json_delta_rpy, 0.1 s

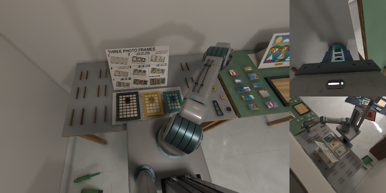R 566 -463 4, -1 -1 -100, -26 -97 1, 34. Base. Head -6 62. Camera -13 143 796, 47 -5 -88, -10 -99 0

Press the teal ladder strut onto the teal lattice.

{"arm": {"grip": 0.22}}
